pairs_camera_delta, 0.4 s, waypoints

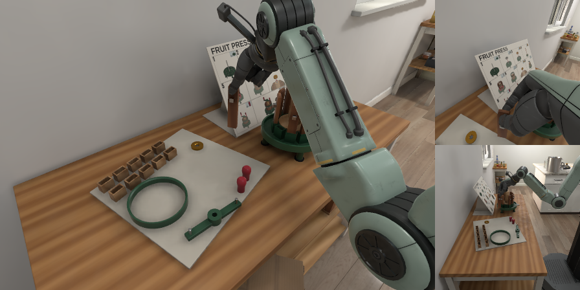R 48 -151 632, -44 54 72, 48 -54 69, 0, tips 19 43 148, 22 68 150, 8 54 76, -13 52 68. Base. Camera 518, -1 -79 -61

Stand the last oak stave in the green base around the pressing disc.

position x=+130 y=-14 z=+43 rotation rx=+0.0 ry=+21.3 rz=+15.9 grip=+1 thumb thumb_x=+2 thumb_y=+16 thumb_z=-5 index index_x=+3 index_y=-18 index_z=-7 middle middle_x=+0 middle_y=+0 middle_z=+0 ring ring_x=+0 ring_y=+0 ring_z=+0 | base forward=+0 left=+0 turn_left=+0.0
